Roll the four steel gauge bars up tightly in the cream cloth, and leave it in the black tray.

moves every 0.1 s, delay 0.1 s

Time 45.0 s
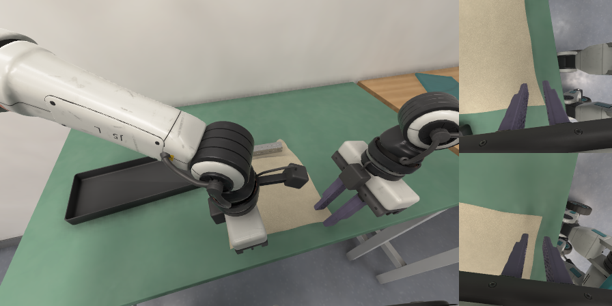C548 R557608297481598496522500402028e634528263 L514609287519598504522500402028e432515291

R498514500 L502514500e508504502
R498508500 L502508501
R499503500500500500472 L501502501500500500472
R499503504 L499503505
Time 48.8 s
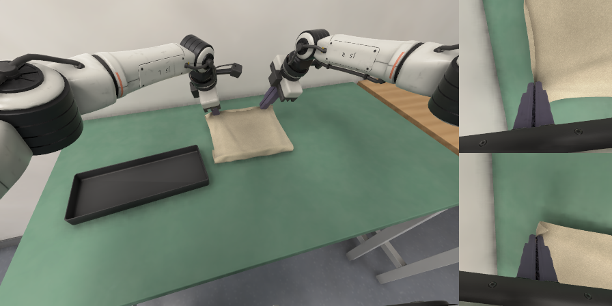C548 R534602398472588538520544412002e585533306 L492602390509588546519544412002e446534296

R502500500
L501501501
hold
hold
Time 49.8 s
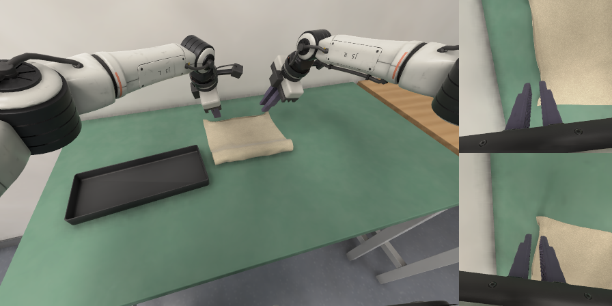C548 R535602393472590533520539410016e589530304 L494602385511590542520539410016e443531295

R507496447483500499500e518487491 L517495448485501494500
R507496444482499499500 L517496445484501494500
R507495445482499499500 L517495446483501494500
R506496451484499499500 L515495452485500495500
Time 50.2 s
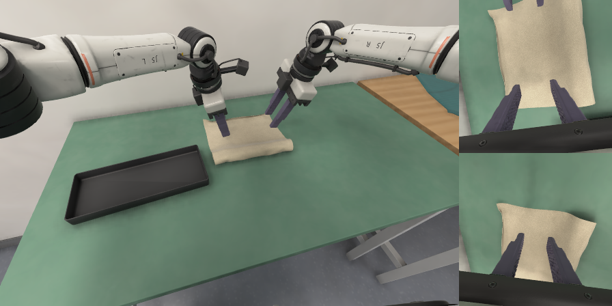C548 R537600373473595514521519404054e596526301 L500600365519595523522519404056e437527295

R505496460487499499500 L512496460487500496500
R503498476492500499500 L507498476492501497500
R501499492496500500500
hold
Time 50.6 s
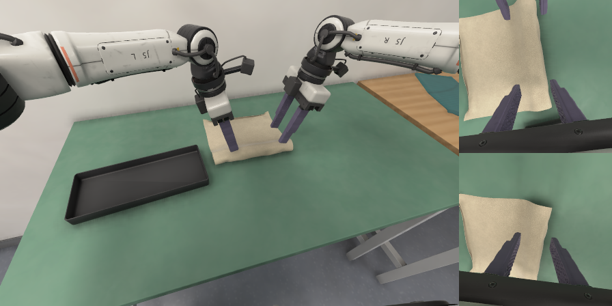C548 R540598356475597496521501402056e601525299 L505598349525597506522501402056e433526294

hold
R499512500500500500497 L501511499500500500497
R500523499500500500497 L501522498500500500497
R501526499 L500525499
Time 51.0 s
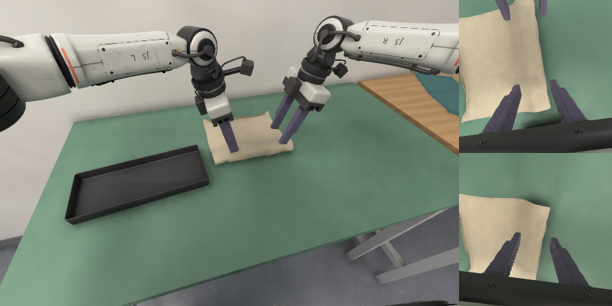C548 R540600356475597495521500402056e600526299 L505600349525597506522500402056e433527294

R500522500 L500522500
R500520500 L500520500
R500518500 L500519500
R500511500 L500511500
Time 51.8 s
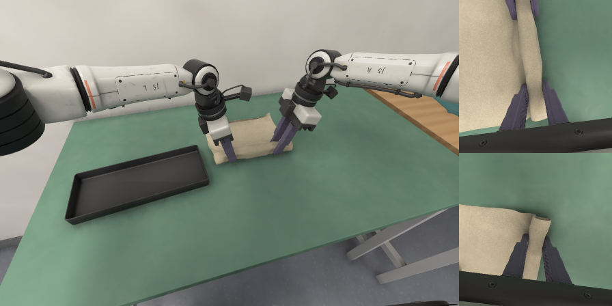C548 R539613356474597495522500402026e600532300 L505613348525597506521501402026e433534295

R500501500500500500490 L499501499
R500501500500500500490
hold
hold
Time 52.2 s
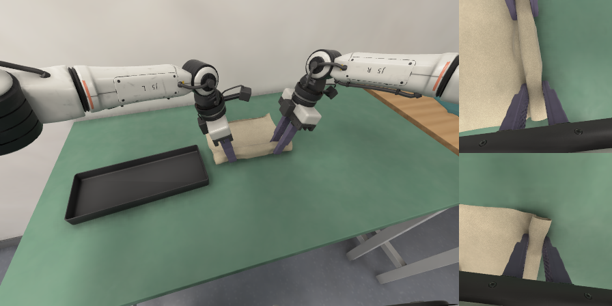C548 R539613356474596495522501402026e600532300 L505613348525597507521501402026e433534295

hold
R501488499e500489499 L500488499
R501475497e502485498 L500475497
R502464494e506483495 L501464494
R503460490 L503460489
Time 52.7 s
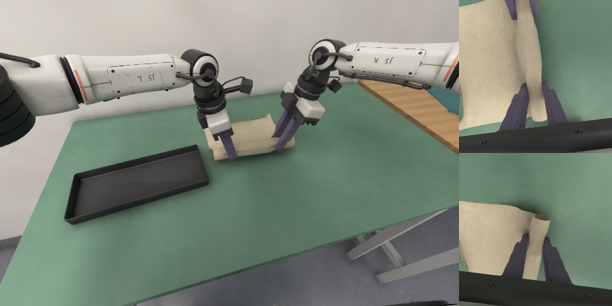C548 R540605354474596494522500402026e602526298 L506605346525597506521500402026e432529294

R506456483 L505455482
R506454475 L505453475
R507455470 L506455470
R508458467 L507459466
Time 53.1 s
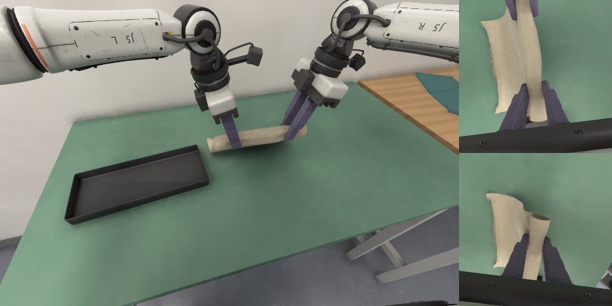C548 R542585344474596495522501402026e610518291 L508585336525597507521501402026e428517291

R509467461 L509467460e493474490
R510476455 L510475455e494477490
R511484451e526496471 L511484451e495481491
R511490450e524500471 L511490450
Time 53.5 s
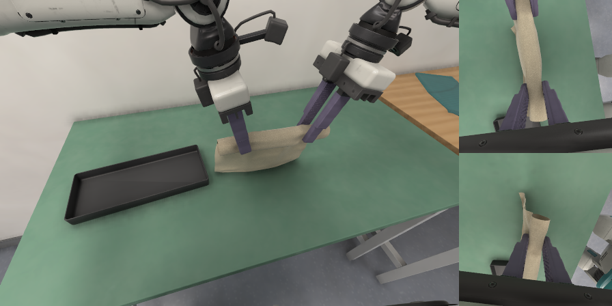C548 R547574325474597495522501402026e621515279 L512574317525597507522501402026e425507287

R509493456 L509493456
R507495466 L507494467
R504497482 L504496482499500500500
R501499494
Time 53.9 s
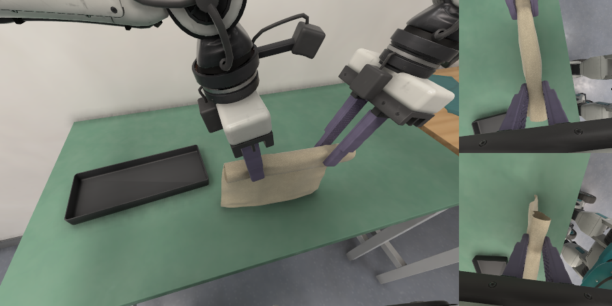C548 R550572310474596495522501402026e628518270 L516572303525597506522501402026e425502285

hold
hold
R500499500
L500499500
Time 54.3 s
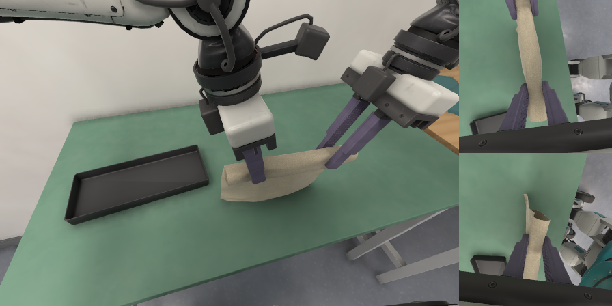C548 R550572310474596495522500402026e628518270 L516572302525597506521500402026e425503285

hold
hold
R498509507 L498509507
R496521516 L496521516
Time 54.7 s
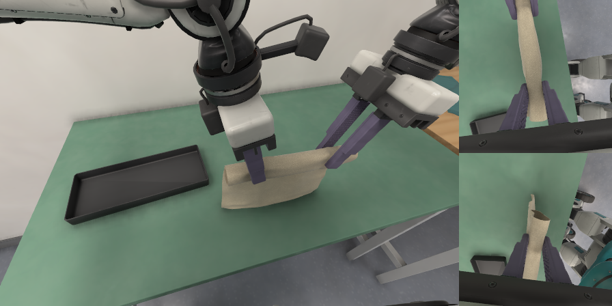C548 R549574311474597495522501402026e627518272 L515574304524597506522501402026e425504286

R495531525 L495530525
R494535530e487503519 L494535530
R493536531 L493537531
R492536532 L492536532
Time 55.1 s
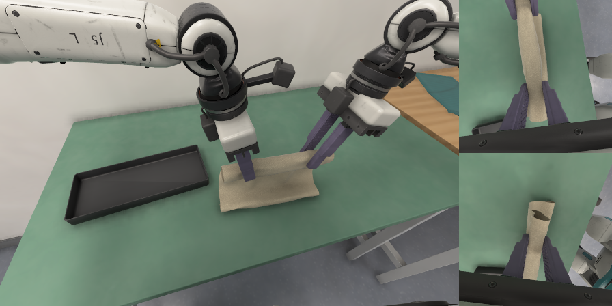C548 R547590323474597494522500402026e622520280 L513590316524597505521500402026e425514290

R492536534 L492535534
R493534535 L492534535
R493530534 L493530534501499499500
R493525532 L492525532
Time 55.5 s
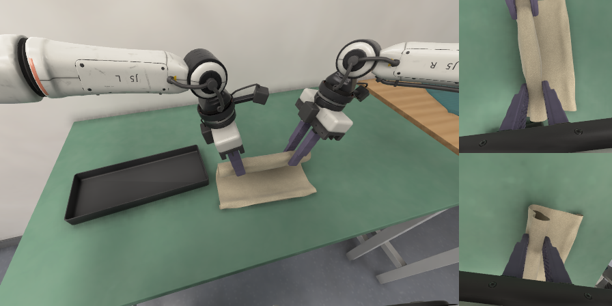C548 R543606339474596494522500402026e613526290 L509606331525597506522500402026e427525293

R493518528 L493518528
R495511524 L494511524
R495507522 L495506521
R495504519 L495505518
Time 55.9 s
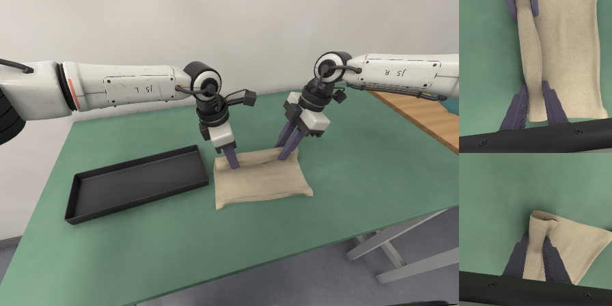C548 R541612350474596494522500402026e604530297 L506612343525597506522500402026e431532294

R497502511e489499507 L497503511
R499502503500500500522 L499502503500500500522
hold
R501501500 L501502500
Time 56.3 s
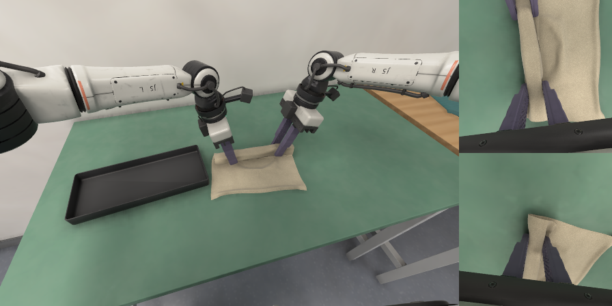C548 R540613353474596494522500402026e602530299 L506613346525597506522501402026e432533295

L501502500
hold
hold
hold
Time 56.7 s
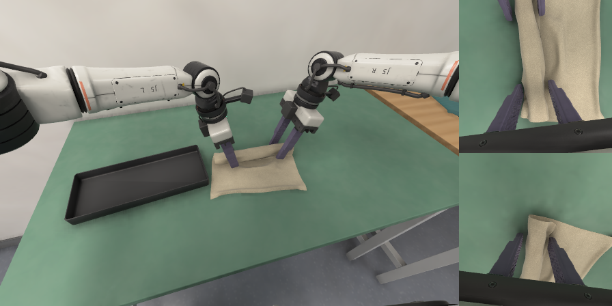C548 R540613353474596494522500402048e602530299 L506613346525597506522501402048e432533295

hold
hold
R503489501 L497489499e497491499
R506478500500500499480 L494478497500500500490e495484499
R509470494 L494470491500500501480
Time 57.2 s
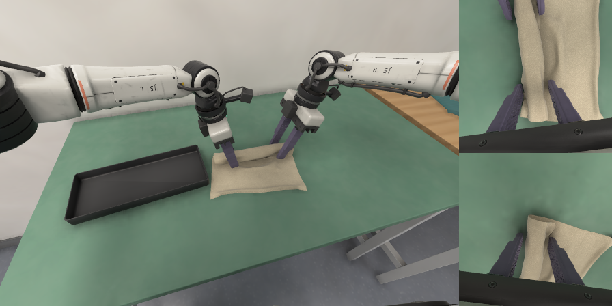C548 R541610353474596495522500402048e603528298 L505610345525597506522501402048e430530294

R512470486501500499500 L496470482499500501500
R512483472501501498500 L501482470499500502500
R511497461500500497500 L507497460499500503500
R510503457500500497500 L509504457499500503500
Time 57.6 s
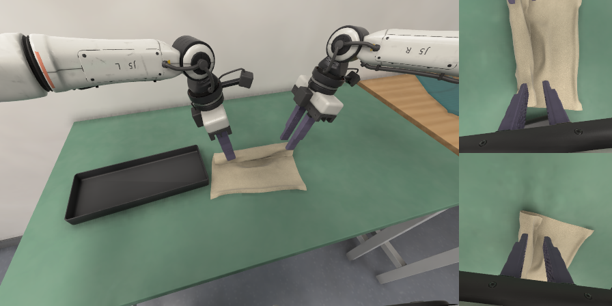C548 R545601346476597496521501402028e610524293 L504601337523597506522501402028e426523292

R509504457500500497500 L509504458499500503500
R508503463e517497482 L508503463499500502500
R506503472499500498500 L506502472499500502500
R503502485 L503502485
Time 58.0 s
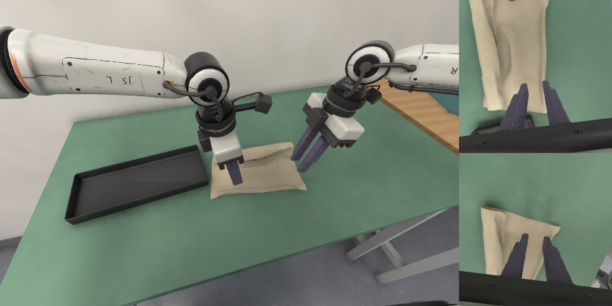C548 R550602327480598497521501402028e621523282 L508602318519598505522501402028e426518291

hold
L500500500
R500500500
R501501499 L500501500
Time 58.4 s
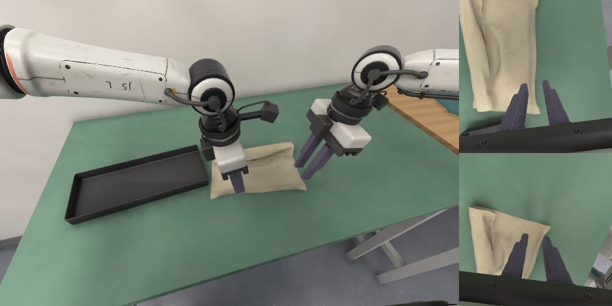C548 R550602324481598496521500402028e621523282 L509602315518598505522500402028e427518291

R503508496 L498509502
R504516492 L497517504
R503520492 L498520505
R501519494 L499519503e502507502
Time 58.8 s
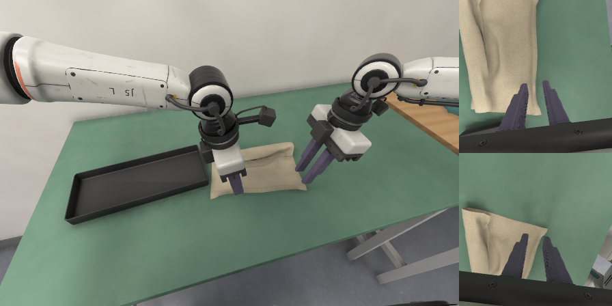C548 R551607322481598496521500402028e623525280 L508607316518598504522500402028e427522292

R500517497 L500517502
R498515499 L502513501
R498509500 L502508500
R500502501500500500490 L501503501500500500472
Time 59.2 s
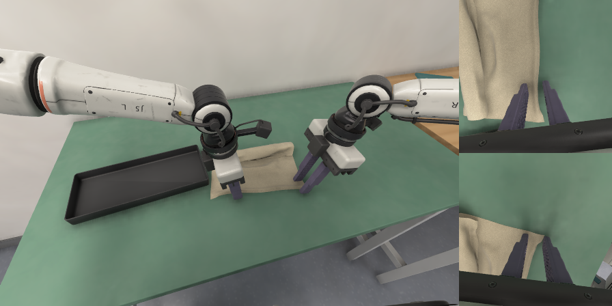C548 R551614321481598496521501402028e622527281 L508614317518598505522500402028e428524293

R499503505500500500490 L499503505
R498503509500500500490 L498503509
R498503508499500500490 L498503509
R499503505499500500491 L499503504
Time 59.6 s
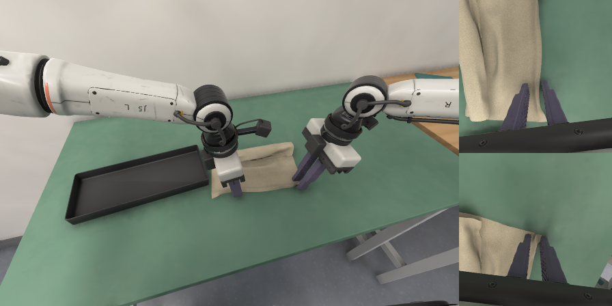C548 R550614324481598497521501402018e621527283 L508614320518598505522501402003e428524293

R501503502500500500493 L499503502
R501503500
hold
hold
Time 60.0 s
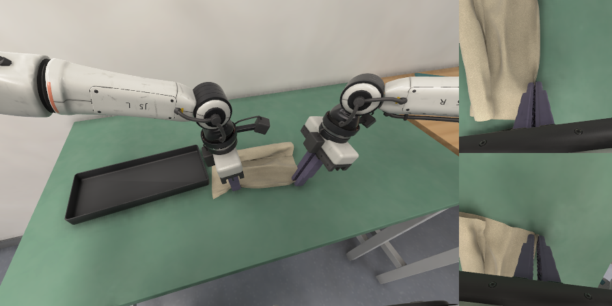C548 R550614325481598497521501402007e621527283 L508614321518598505522500402002e428525293

hold
hold
hold
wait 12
R499493506 L498497505
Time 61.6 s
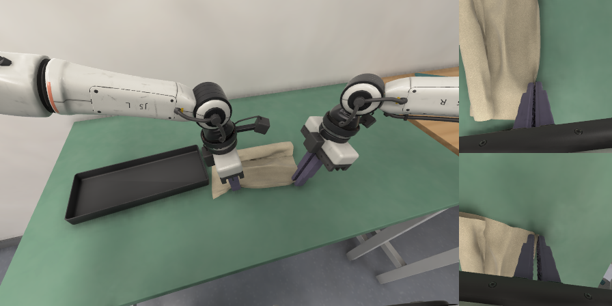C548 R550614325481598497521501402007e621527283 L508614321518598505522500402002e428525293

R498483514 L497490510
R495474523 L496481516
R494469529e484487513 L496476521
R493470534e479486516 L495476525
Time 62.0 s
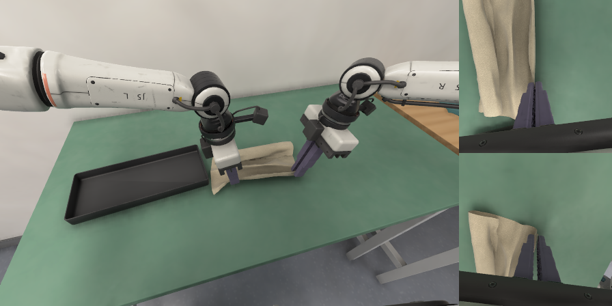C548 R549605332481598496521501402007e616523287 L506608326518598504522500402002e428523293

R492475537e476490518 L494479528
R491485540e472497521 L493486531
R490496543e469502522 L493494533
R491508542e467507522 L493503533
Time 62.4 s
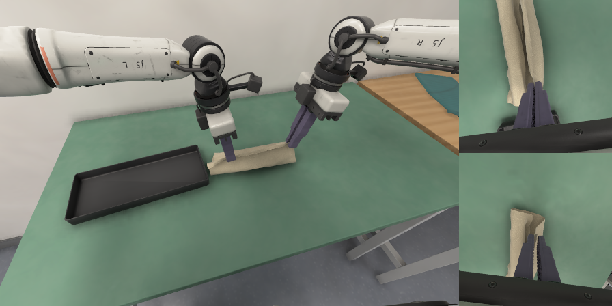C548 R545596349481598496521500402007e604521296 L504600339518598504522500402002e432523294

R492514539 L493509532
R493517533 L494512526
R494518528501500500500 L495513522
R495517522 L496511517
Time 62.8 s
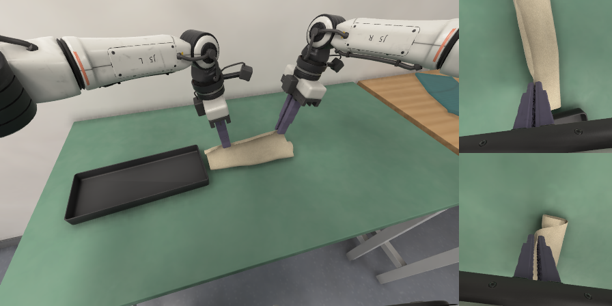C548 R541602365481598495522500402007e590527304 L501604352518598504522500402002e438529295

R496514517 L496509512
R498508510 L497505507
R499503504501500500509 L499502502500500500514
R501500501 L501500500
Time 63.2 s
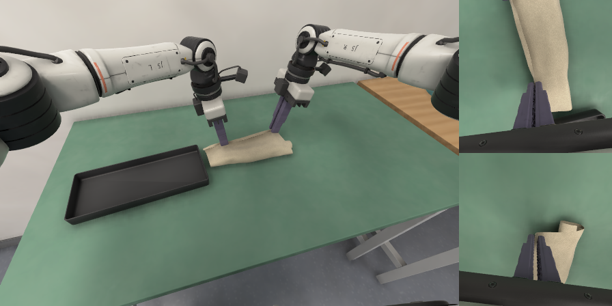C548 R540607371481598496522500402007e584531306 L499607356518598504522500402002e440532295

L502500500
R501500501
hold
hold
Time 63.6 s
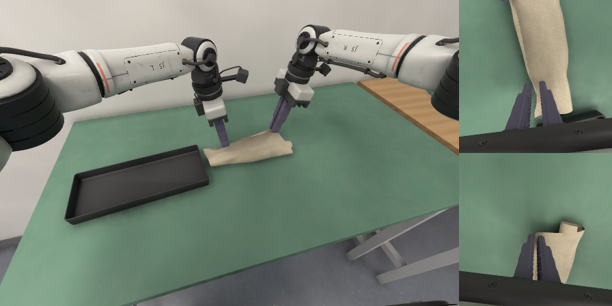C548 R540607371481598496522501402007e584531306 L500607356518598504522500402016e441532296

hold
hold
hold
hold
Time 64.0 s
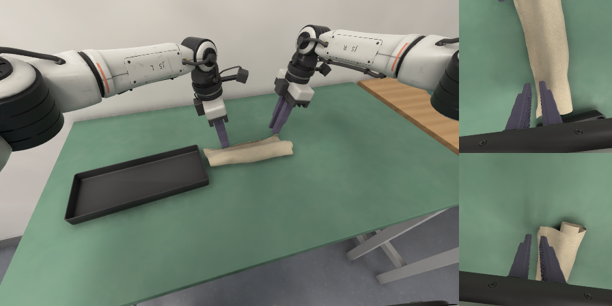C548 R540607371481598496522501402016e584531306 L500607356518598504522500402016e441532296

hold
R502489498500500500538 L498490499
R504479492499500501500 L499482496500500499538
R502480476499500503500 L507482485501501497500
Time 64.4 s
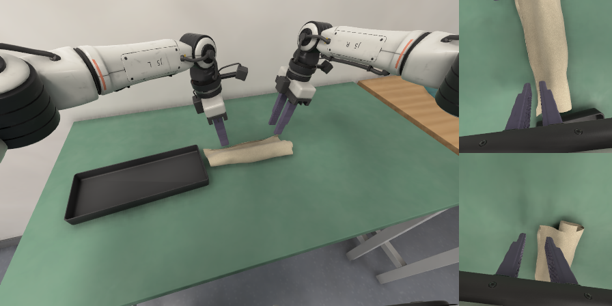C548 R541602370481598496522500402054e587528305 L499603356519598504522500402016e439530295

R499489461499500504500 L515487475501500496500
R499494460499500504500 L516491475501500496500
R499496468499500504500e526493486 L513494481501500496500
R499498482 L507498490
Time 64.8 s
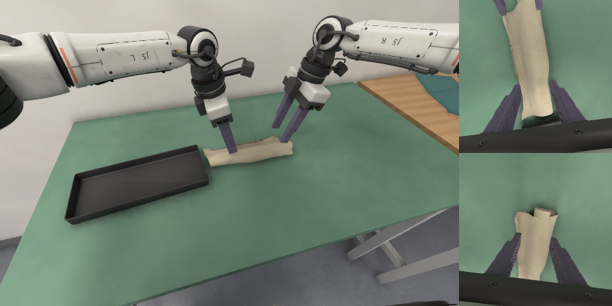C548 R540599354475597496522501402054e602524298 L506599346524597506522501402054e431525294

hold
hold
hold
R500512499 L500511499
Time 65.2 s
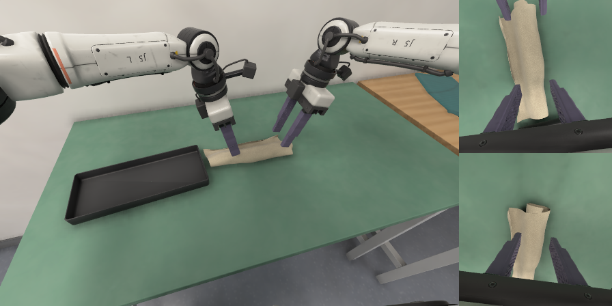C548 R540599353475597495522501402054e603524297 L506599345525597506522501402054e431525294

R500523499 L500523499
R500525500 L500526499
R500522500 L501522500
R500520499 L500520500
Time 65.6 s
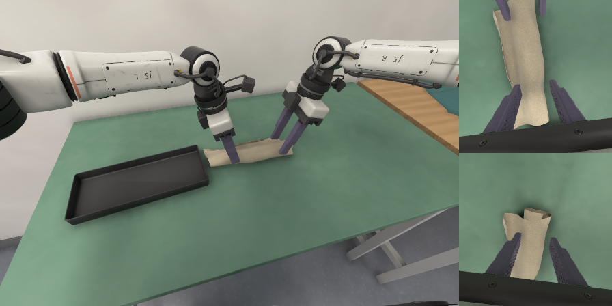C548 R540609352475597495522500402054e603528298 L506609345525597506522500402054e432531294

R500518500 L500518500
R500511500 L500511500
R500503500500500500460 L499503500500500500460
R499500502500500500460 L498501501500500500460
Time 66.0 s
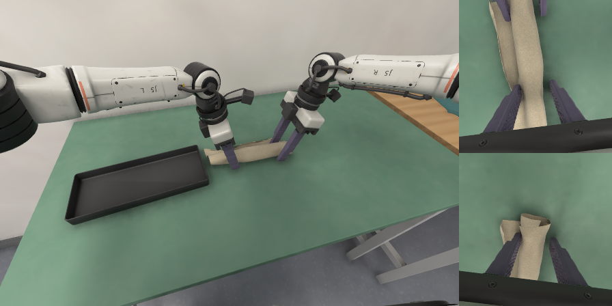C548 R540614352475597495522501402054e603531298 L506614345525597506522501402054e432533295

R498500503500500500460 L498501503500500500460
R498500502
R499500500500500500490
R500500500500500500490 L500501500499500500490
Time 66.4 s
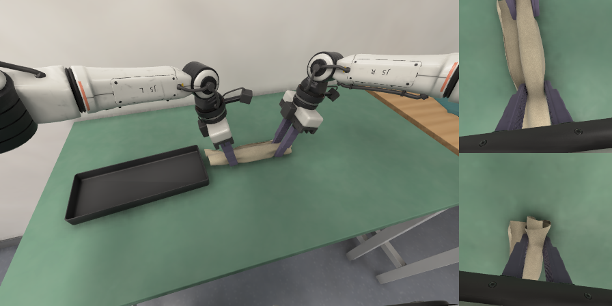C548 R540614353475597495522501402027e602531299 L506614346525597506522501402026e432533295

R500500500500500500490 L500501500499500500490
R500500500500500500490 L500501500500500500490
L500501500500500500490
hold
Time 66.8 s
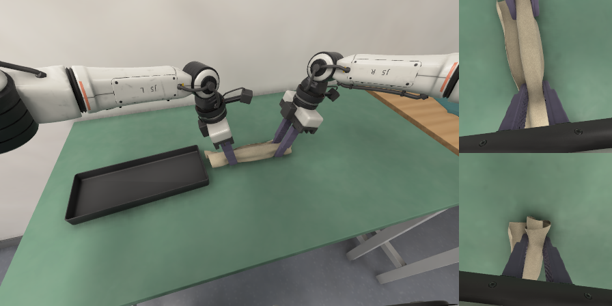C548 R540614353474597495522500402027e602531299 L506614346525597506522501402026e432533295

hold
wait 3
R500488500 L501489500
R500475500 L501476499e499483498
R498465499 L499465498e496478497
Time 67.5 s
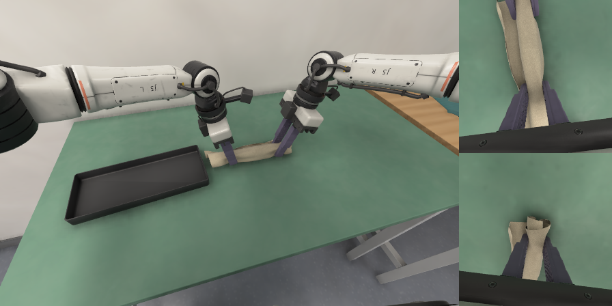C548 R540612353475597494522500402027e602530298 L506612345525597506521500402026e432533294

R494462495 L494462495
R482469488 L483469486500499500500
R471480479500499500500e495487500 L472480477500498500500
R463489474500498500500e490488503 L464489471
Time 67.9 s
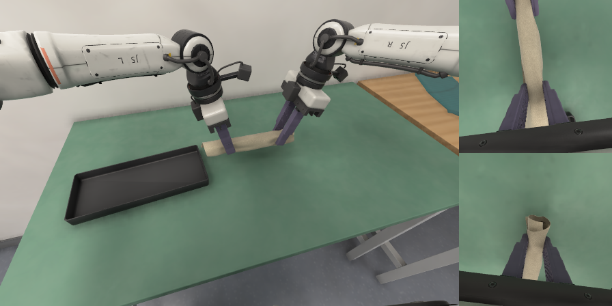C548 R536598350475597495522500402027e602524297 L502598342524597506522501403026e426523292

R461495472500498500500e487491505 L461495469499498500500
R460498472500498500500e485493506 L461497469499498500500
R460498472500498501500e483493506 L461498469499498500500
R460497472500498501500e481492506 L461497468499498500500
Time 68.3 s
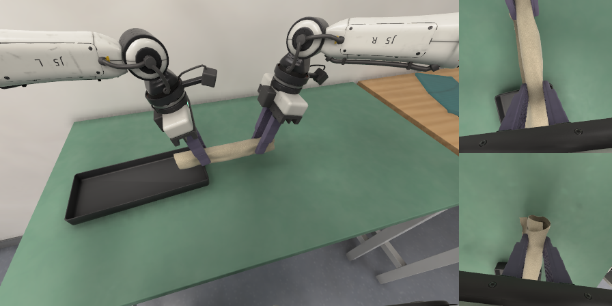C548 R517595336475597494526500403027e595519300 L483595328525597507526501403026e402519280

R460497471500498500500 L461497468499498500500
R460497472500498500500 L461497469499498500500
R460498472500498501500 L461498468499498500500
R460498472500498501500 L461497468500498500500
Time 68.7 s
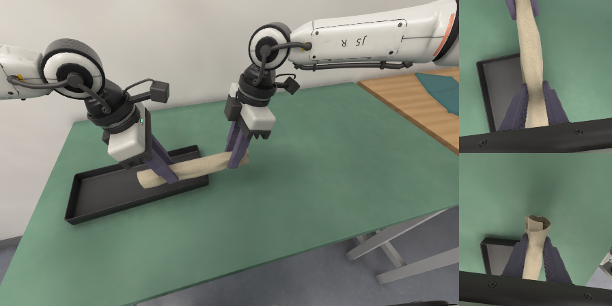C548 R501595325476597493529500404027e586516303 L468595315525597508529500404026e389519269

R461497472 L462497468500498500500e470505456
R460497472501499500500 L461497469499498501500e474506455
R461497472501498500500 L462497469e476513453
R463497474 L465498471499499500500e480517453
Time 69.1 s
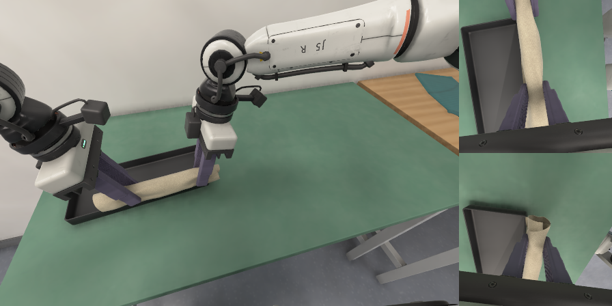C548 R481594311476597492532500405027e568513305 L448594300524597509533501405026e372524244

R468497478500499501500 L470498475499498500500e486514458
R481498487 L483498485
L495499495
hold
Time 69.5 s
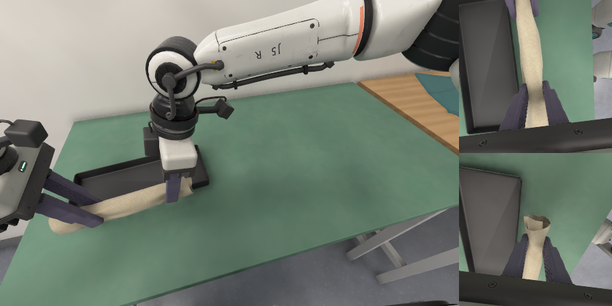C548 R470593303476597491534500406027e560513305 L438593291524597509535501406026e368528232

hold
hold
hold
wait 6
R501508503 L502508503
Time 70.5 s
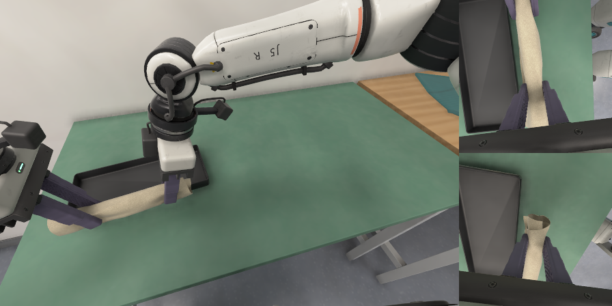C548 R470594303476597491534500406027e560513305 L437594291523597509535500406026e368528232

R502518505 L502517505
R502521506 L503521506
R502518508 L502519507500501499500
R497513518e493509502 L497513518
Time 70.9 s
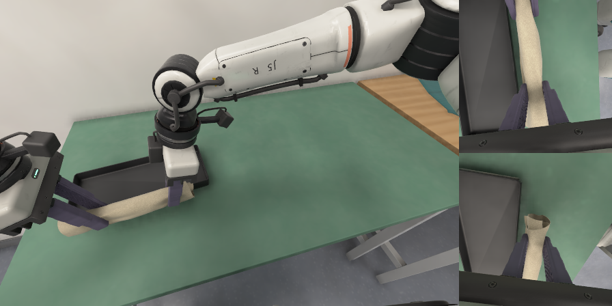C548 R471601305476597491534500406027e560517306 L438601293524597509534500406026e369530235

R490508530e487511502 L490508530
R487504536e484513502 L487504536
R488502536e483513501 L488502535
R490504531e485512500 L490505531
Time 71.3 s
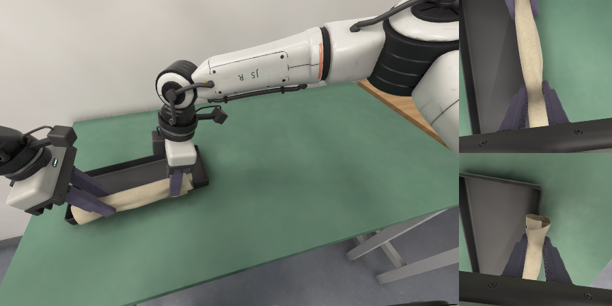C548 R467605318476597491534499406027e553523307 L434605306524597509534500406026e371529243

R491509526e485513500 L491509525
R493511521e486513500 L493511521
R494511518e488511499 L494511517
R494509514 L495509513
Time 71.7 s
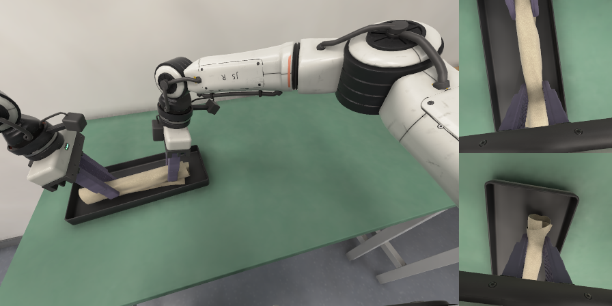C548 R463609328476597491534500406027e548528307 L430609316524597509534500406026e373529248

R495506510501501500500 L495506510
R497502506 L497502506
R499502502500500500518 L500502501500500500518
R501501501
